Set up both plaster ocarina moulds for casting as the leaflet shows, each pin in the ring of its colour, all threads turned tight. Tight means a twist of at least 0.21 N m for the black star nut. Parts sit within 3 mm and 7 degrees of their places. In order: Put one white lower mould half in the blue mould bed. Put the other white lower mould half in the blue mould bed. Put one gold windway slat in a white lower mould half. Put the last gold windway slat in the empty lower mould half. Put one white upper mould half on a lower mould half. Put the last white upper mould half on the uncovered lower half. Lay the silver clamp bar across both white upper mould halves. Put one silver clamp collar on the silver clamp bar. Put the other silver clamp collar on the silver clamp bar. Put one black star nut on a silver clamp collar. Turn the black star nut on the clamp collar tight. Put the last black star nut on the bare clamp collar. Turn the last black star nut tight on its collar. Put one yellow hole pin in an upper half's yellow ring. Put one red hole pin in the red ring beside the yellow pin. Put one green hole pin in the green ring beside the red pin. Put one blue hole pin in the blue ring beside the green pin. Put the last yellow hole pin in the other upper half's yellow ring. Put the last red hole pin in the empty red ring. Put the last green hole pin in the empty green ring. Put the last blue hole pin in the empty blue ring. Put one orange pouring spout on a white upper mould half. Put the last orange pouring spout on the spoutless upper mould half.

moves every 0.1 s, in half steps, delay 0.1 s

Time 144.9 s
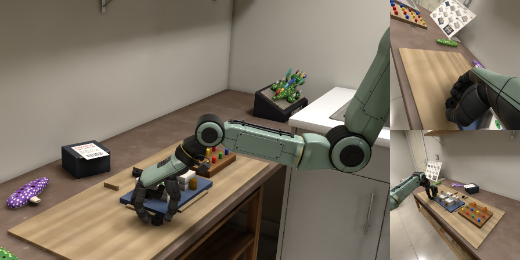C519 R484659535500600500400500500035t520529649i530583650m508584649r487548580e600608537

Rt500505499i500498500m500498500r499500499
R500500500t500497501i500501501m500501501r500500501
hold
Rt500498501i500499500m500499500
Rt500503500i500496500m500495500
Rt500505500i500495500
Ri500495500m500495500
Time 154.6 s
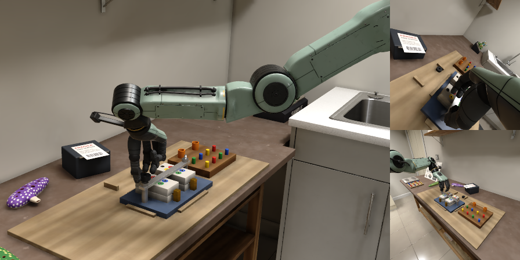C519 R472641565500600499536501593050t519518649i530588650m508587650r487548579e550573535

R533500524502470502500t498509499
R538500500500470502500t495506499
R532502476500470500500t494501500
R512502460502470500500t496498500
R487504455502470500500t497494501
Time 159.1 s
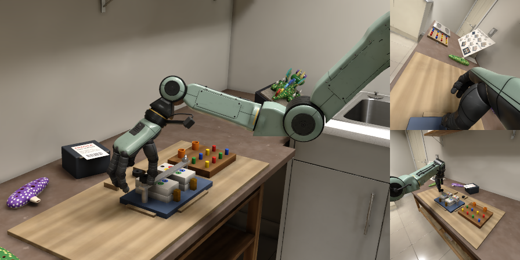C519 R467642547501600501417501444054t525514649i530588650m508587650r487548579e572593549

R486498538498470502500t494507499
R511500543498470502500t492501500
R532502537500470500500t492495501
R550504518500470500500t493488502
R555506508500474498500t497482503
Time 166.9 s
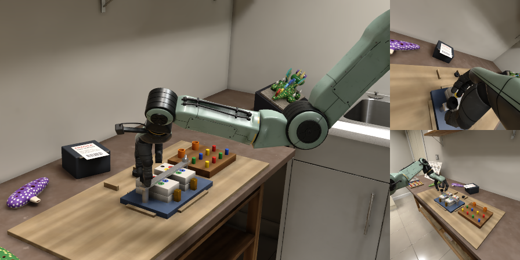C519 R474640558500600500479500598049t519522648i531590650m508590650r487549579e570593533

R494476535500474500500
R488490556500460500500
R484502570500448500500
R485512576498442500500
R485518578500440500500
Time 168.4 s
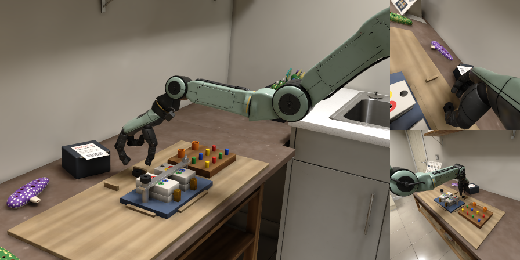C519 R463651605501600500401501511048t519523648i531590650m509590650r487549580e570586568

R500510504
hold
hold
hold
R500512500498504500500t500502500i500498500m500498500
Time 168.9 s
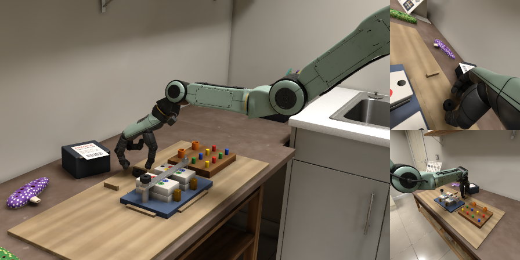C519 R463655607500600500400500506048t519523648i531590650m509590650r487549580e569584570

R500524500498508500500t500505500i500495500m500495500
R500528500500506500500
R500524500t500504500i500495500m500495500
R502516500t500503500i500496500m500495500
Rt500503500i500496500m500495500
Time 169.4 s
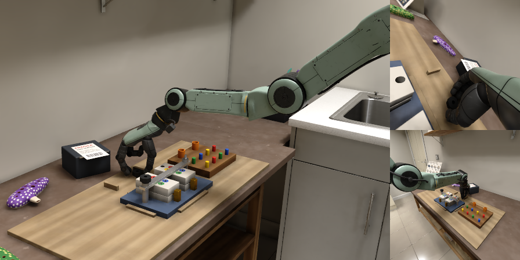C519 R463661607500600500401500510037t519528648i531584650m509584650r487549580e568583570

Rt500504500i500495500m500495500
Rt500504500i500496500m500495500
Rt500504500i500495500m500495500
Rt500504500i500495500m500495500
Rt500505500i500495500m500495500
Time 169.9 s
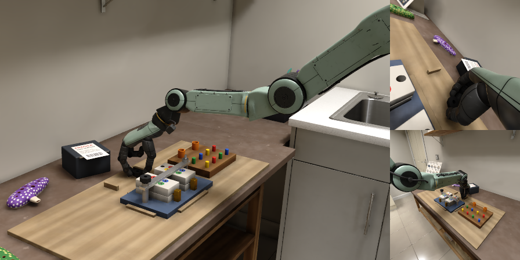C519 R463661607500600500401500510027t519531649i531577650m509576650r487549580e568583570

Rt500501500i500499500m500499500
Rt501507498i500498499m499498498r500500499
Rt501513496i499496498m499495497r500500496
Rt501517496i499493498m499493497
Rr500500496
Rt501514497i499492498r500500497
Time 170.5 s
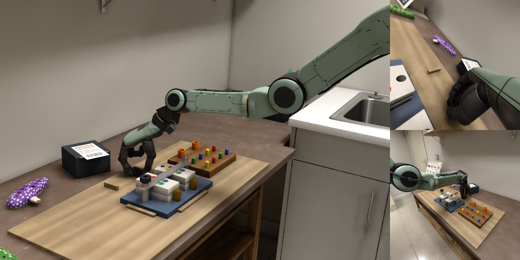C519 R463661607500600500401500510022t520534648i531576650m508574649r487549576e568583570

Rr500500497
R500500500r500500497
R500494500r500501497
R500484500
R504458500r500501497
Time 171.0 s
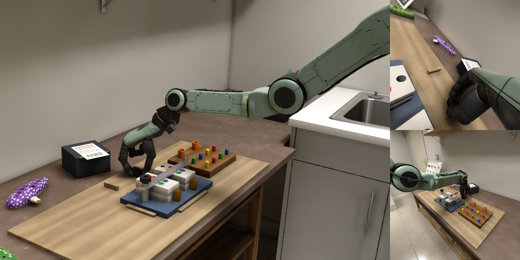C519 R463660607500600500401500510022t519534648i531576650m508574649r487549572e568584570

R512432499500496500500
R528422495500490500500
R542424493500486498500r500501498
R557430491498480498500
R575440489498474498500
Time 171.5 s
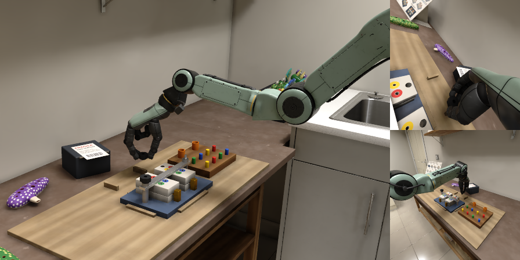C519 R469644606500600501400500504022t519534648i531576650m508574649r487550569e575590568

R591456486498468498500
R601472484498464498500
R595492485500466498500
R577514487498472498500
R551524492498480496500
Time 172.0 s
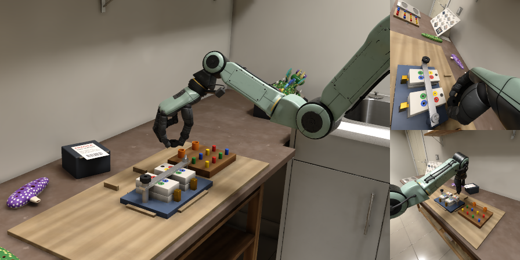C519 R493633602499600501403499476022t519534648i531576650m508574649r487551567e589599566

R524520497
R506512499
R500506500
hold
hold
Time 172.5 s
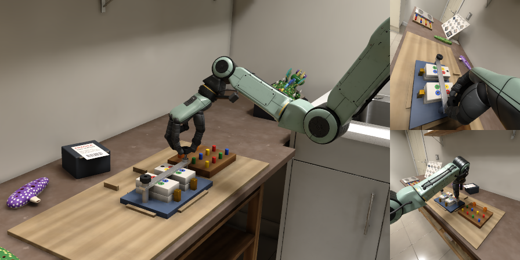C519 R500638601500600500406500467022t519534648i531576650m508574649r487551567e593601565

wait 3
R500502502498500500500
R500504502
R498506502498500500500
R500506500
R500506500
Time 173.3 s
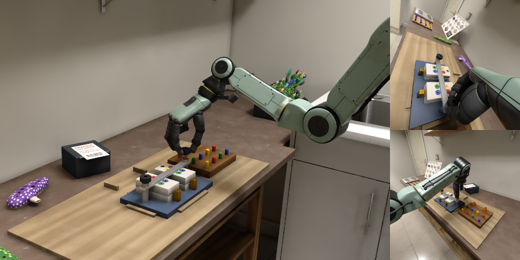C519 R500638602500600499406500467022t519534648i531576650m508574649r487551567e593601566

R500506500
R500506500t500514496i498491497m501494498r500501500
R500508500
R500508500
R500506500
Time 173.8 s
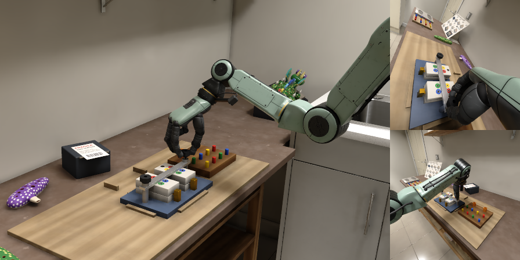C519 R500640602500600498406500467022t519534648i531575650m508574650r487552567e593601566

R500502500
hold
hold
R500502500502530500500
R500502500502562500500
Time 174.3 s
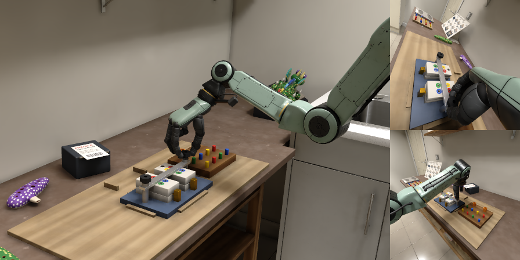C519 R500641602500600499405500470022t519533648i531575650m509574649r487552567e593601566

R500502500502570500500
R500502500502568500500t503515497i498493498
R500502502502568500500
R500502502500566500500
R500502500500564500500
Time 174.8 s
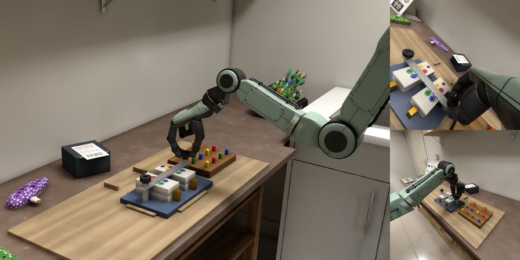C519 R500641602500600499406500534022t518533649i530575649m509574649r487552567e601607555

R500502500502566500500
R500502500502566500500
R500502500502566500500
R498502500502568498500
R498502500500570498500
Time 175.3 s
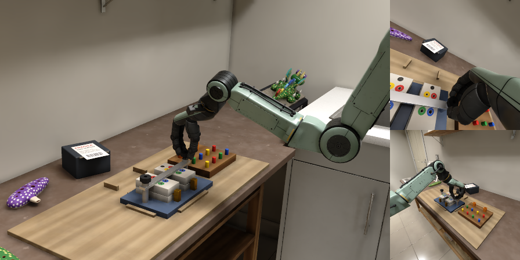C519 R500641602499600500444500583022t518533649i530575650m509574649r487552567e599607549

R498502500500572500500
R500502500500574500500t504515496m499495498
R500502500500578498500
R498504500500580498500
R498502500500582498500
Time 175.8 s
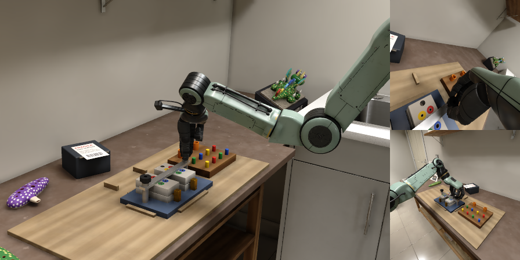C519 R501641602499600500512501599022t518533648i530575650m508574649r487552567e585601549

R498502500500564498500
R498502500500532498500
R498500500500508498500
hold
hold
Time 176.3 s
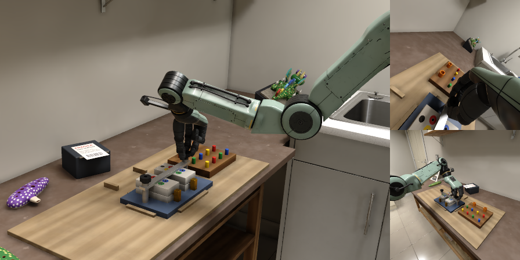C519 R501641602500600500547500588022t518533648i530575650m508574649r487552567e573593551

Rt502507498i499496499m500497499
Rt499500500i500499500m500499500
Rt500499500i500501500m500501500
hold
Rt501500500i500501500m500502500
Rt501499500i500501500
Rt501495500i500506500m500506500r500500501
Rt501491500i500511500m500512500r500498505
Rt501493500m501513500r500497508
Rt501497500i500505500m500507500r500497508
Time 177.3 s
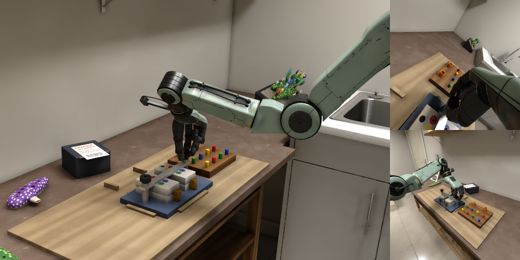C519 R500641602500600500547500588036t518527649i530582650m508582649r487551569e573593551

Rm500501500r500499506
Rr500500504
R502500504r500500503
R505500507
R507500511
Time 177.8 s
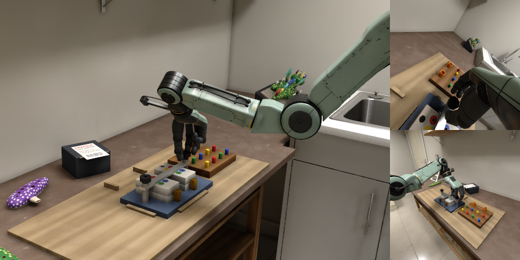C519 R500641602500600500547500588045t519524649i530587650m508588649r487549579e573593551

R508500513
R498502520500494500500
R482502534500482500500t500502500
R483500546500474500500
R500500550500472500500t502508500
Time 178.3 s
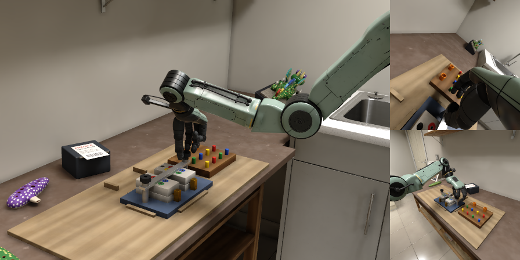C519 R500641607500600500541500591050t518518649i530587650m508588649r487548579e573593553

R519502540500472500500t500510499
R535502520500470500500t498510499
R538500496502470502500t496506499
R529500471502470502500t495500500
R507502459502470500500t497497500
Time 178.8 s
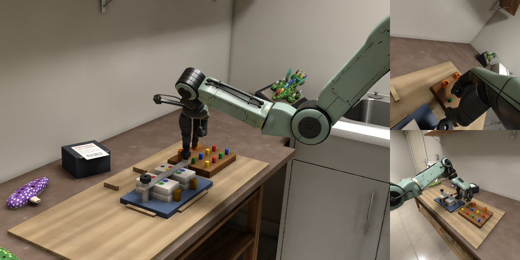C519 R504641615500600500515500599038t521531648i530587650m508588649r487548579e583599554

R483504456500470498500t497493501
R461504462500470500500t500490501
R447504478500472500500t505488502
R441502499500472502500t511490502
R448500524500472502500t515498502
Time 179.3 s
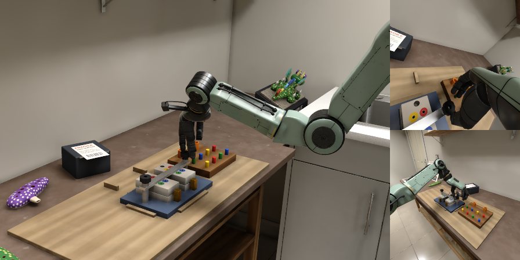C519 R500641606501600500487500599046t506522647i530587650m508588649r487548579e588602550

R470500540500472502500t514507501
R497500547500472502500t508511500
R522500536500472502500t503511499
R538500514500470500500t497509499
R539502488500470500500
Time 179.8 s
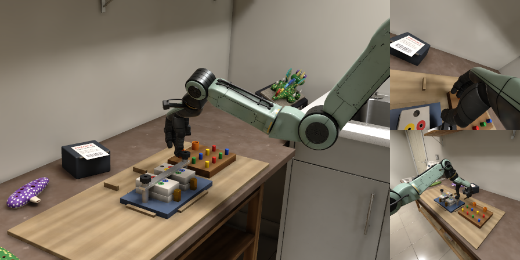C519 R494641614500600500461500592043t530525649i530587650m508588649r487548579e588602555

R530504464500470500500t492496501
R510506450500470500500t492490502
R485508443500470500500t496485502
R462506452498470500500t501483502
R446506468498470500500t509486502
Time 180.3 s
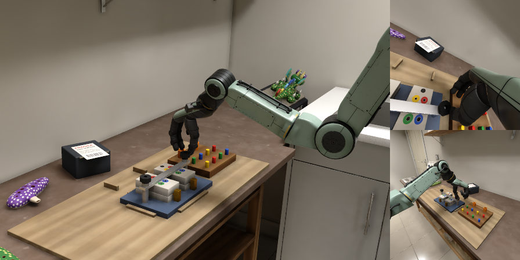C519 R499641607500600501438499578036t509533647i530587650m508588649r487548579e597606552

R443502492500470500500t514497502
R454500521500472502500t512506501
R478500537500472502500t507510500
R505500540500472502500t502512500
R528498531500472502500t496510500
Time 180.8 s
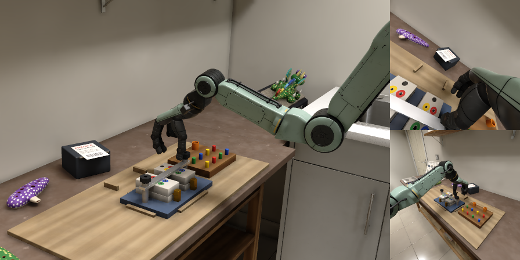C519 R488642606500600500418500557052t528516649i530587650m508588649r487548579e591603556

R544502511500470500500t490504500
R545506485500468500500t491496500
R536508462498468500500t492489501
R516508446498470498500t497485502
R491506439498470498500t502484502
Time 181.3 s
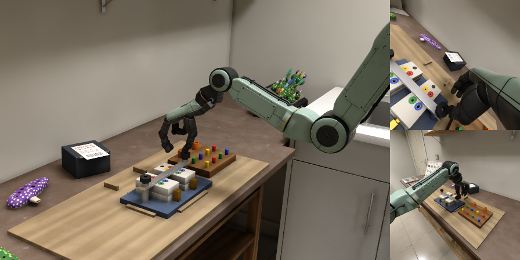C519 R496641608499600500406499533033t515536647i530587650m508588649r487548579e597605558

R468504447498470500500t509491502
R452502469498472500500t512500501
R451500495500472500500t509508500
R464500522500470502500t504513500
R486500536498470502500t499513499
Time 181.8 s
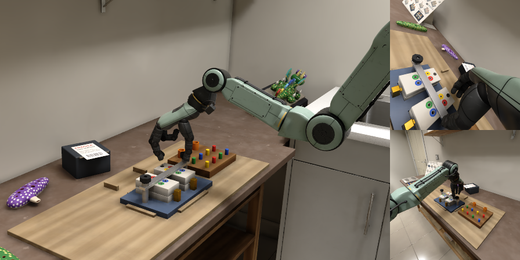C519 R489642597501600500400501506056t524513649i530587650m508588649r487548579e592602559

R510500539500470500500t494509499
R534502530500470500500t492502500
R549504508498470500500t491495501
R550506482498470500500t493489502
R541506457500470500500t498485502
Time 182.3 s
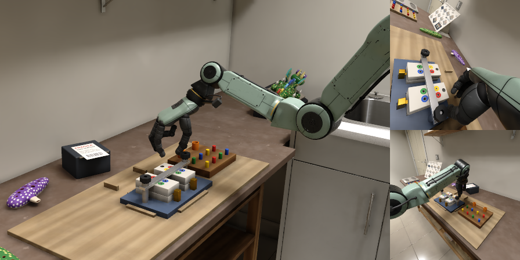C519 R491641605500600500402500478031t518537647i530587650m508588649r487548579e589599567

R520504441500470498500t504487502
R493502440498470498500t509494501
R473502455498472498500t511502501
R459502476498472500500t508510500
R458500499498470500500t503514500
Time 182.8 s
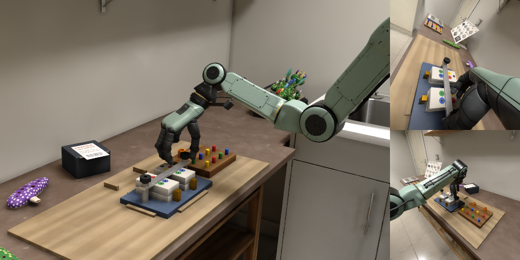C519 R495642593500600500412500452058t520511649i530587650m508588649r487548579e589599565

R468500524500470500500t497515499
R488498540500470502500t493513499
R515502543498470500500t490503500
R540504532500470500500t489495501
R556504512500470500500t492489502
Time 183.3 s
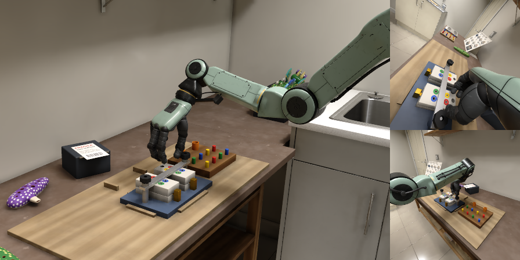C519 R489642597500600500428500430031t523537647i530587650m508588649r487548579e578590573

R557504506500476498500t496480503
R546506515t503475505
R532506516498498498500t509474504
Rt511481503
Rt505499500
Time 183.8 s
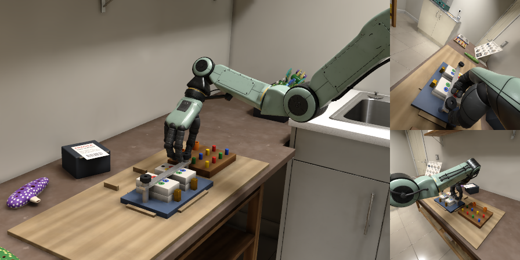C519 R500642601500600500441500420046t514522649i530587650m508588649r487548579e581591576

Rt503506500
Rt501508499
R498500500t501505500
hold
hold
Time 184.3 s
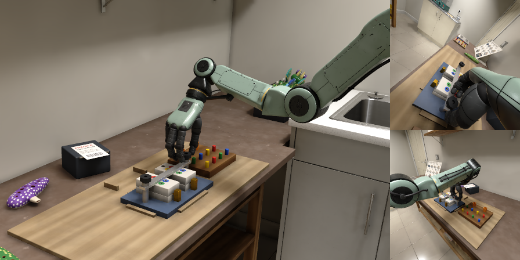C519 R500642601500600500441500420045t519523649i530587650m508588649r487548579e581591576

hold
R500500500t500503500i500497500m500497500
Rt500505500i500495500m500496500
R502500502t500505500m500496500
Rt500505500i500495500m500496500
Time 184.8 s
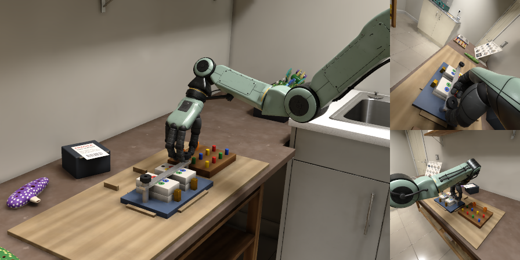C519 R500642601500600500441500420039t520527649i530585650m508585649r487548579e581591576

Rt500505500i500495500m500496500
Rt500505500m500496500
Rt500500499i500495500m500496500
Rt500499499i500495500m500496500
R500500498i500495500m500496500
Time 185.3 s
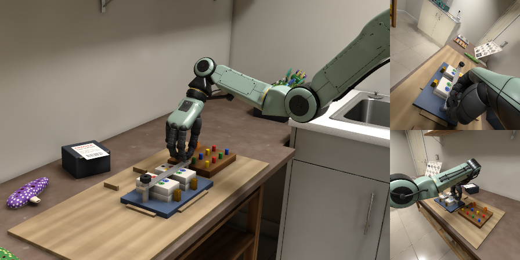C519 R500642601500600500441500420028t520531649i530578650m508579649r487548579e581591576

Ri500501500m500496500
Rm500496500
Rm500496500
Rm500496500
Ri500499500m501500500
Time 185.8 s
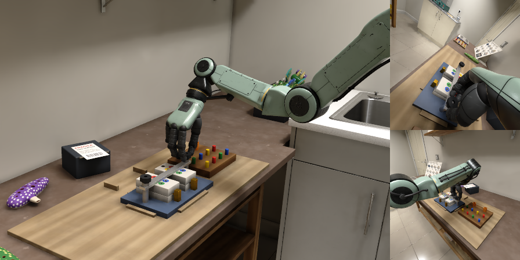C519 R500642601500600500441500420027t520530648i530578650m508574650r487548579e581591576

Rt500508499i500495499m500497499r500500499
Rt501512498i499493498m500496498r500500496
hold
Rt501512497i499494498m500494497r500500496
R502500500t501515497i499493498m500493497r500500497
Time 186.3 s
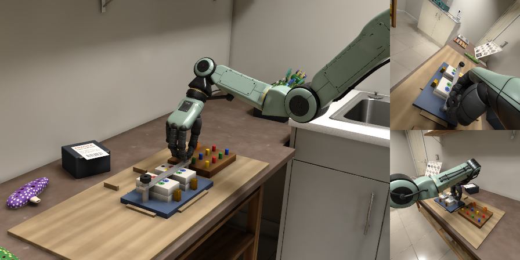C519 R500642601500600500441500420023t520532648i530576650m508572650r487548576e581591576

Rt501516496i499492498r500500497
Rt501517496i499491498m499492497r500501497
Rm499491497r500501497
Rt502518495i499490497r500501497
hold
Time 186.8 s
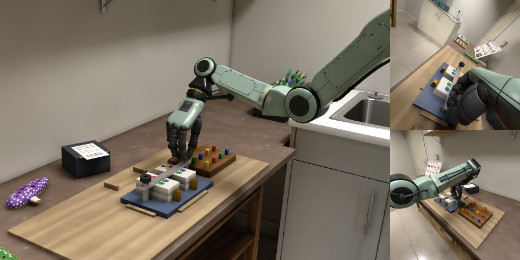C519 R500642601500600500440500420022t519533648i531575650m508572650r487549571e582591576

Rt502519495m500491496r500501497
hold
Rt502517496i498492498m500492497r500501498
Rt502519495i498490497m500491496r500501499
Rt503522493i498489496m500490495
Rt503524493i498487496m499488495
hold
R500500500500518500500i498488496m499489495
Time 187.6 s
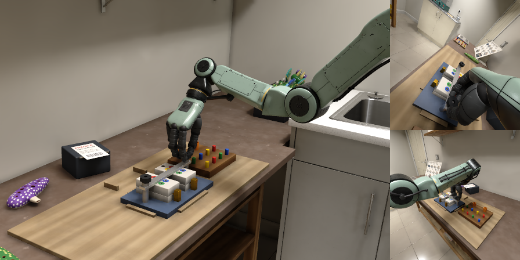C519 R500642601500600500440500420021t520533648i531575650m508572649r487551567e582591576

R500500500500548500500
R500500500500568500500
R500500500500576500500
R500500500500566500500t508524493m500488495
R500500500500544502500
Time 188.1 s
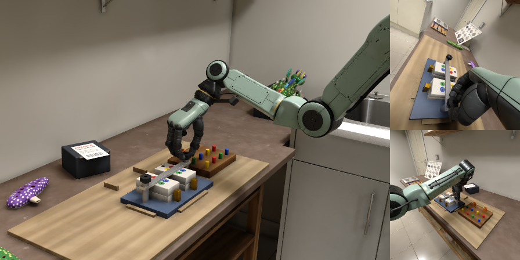C519 R500642601501600499411500454020t514534648i531574649m508572650r487551567e591599568

R500500500502530502500t511524493
R500500500502526500500
R500500500500524500500t513524493m499487494
R500500500500498500500
hold
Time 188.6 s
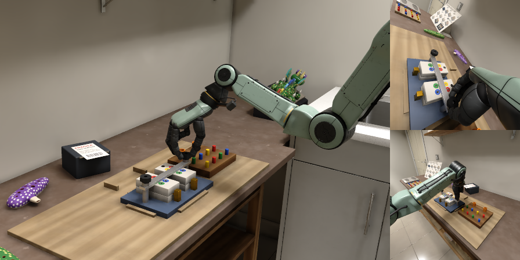C519 R500642602500600499401500484020t514534648i531573649m509572650r487551567e597604562

Rt514524493
hold
hold
R500500498500518500500
R500500498500536500500t514525492
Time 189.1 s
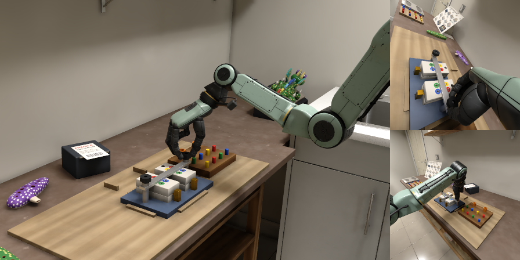C519 R500642602500600500402500480020t515533648i531573649m509572650r487551567e596603563

R502500498500542500500
R500500496502538500500
R500500496502524500500
R500500496500510500500t516525492m498487494
hold
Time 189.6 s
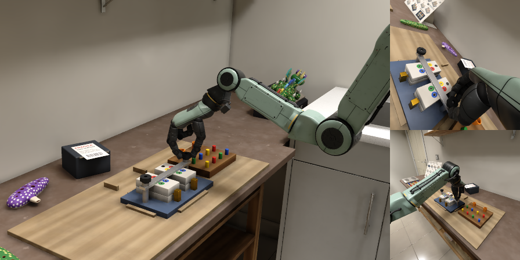C519 R500642602500600500400500508020t515534648i531573649m509572650r487551567e600606558

Rt518525492
R500500496500506500500
R500500496500520500500
R500500496500536500500
R499500494500544500500i497488496m500491496
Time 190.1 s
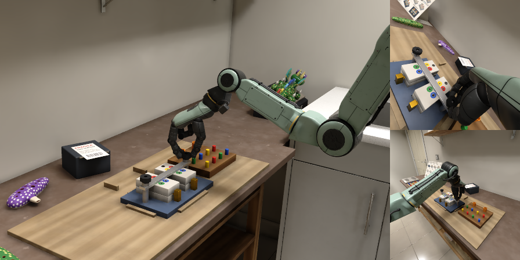C519 R501642602500600500402500518018t515534648i531574649m507569648r487551567e601606557

R497500492500546500500
R497500492500548500500
R497500494500544500500
R495500494500528500500
hold
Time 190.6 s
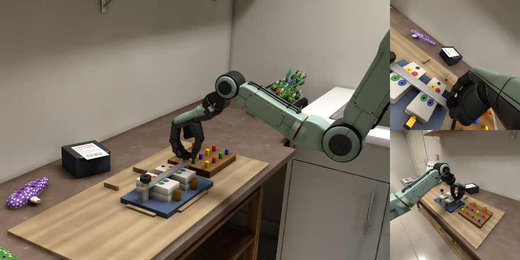C519 R501642602500600500416500554018t513535647i531574649m507569648r487551567e602608552

hold
R500500498500500500500
hold
R498500498i497486495
hold
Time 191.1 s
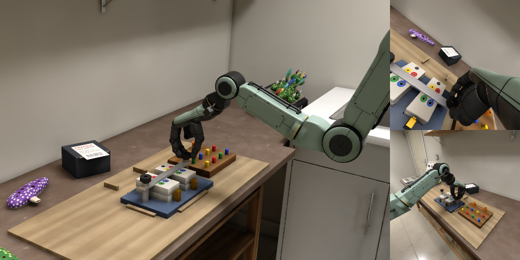C519 R501642602499600500415500553017t513535647i531574649m507569648r487551567e603608551

R500500500500500500500
hold
hold
hold
R500500500500500500500m500493497
hold
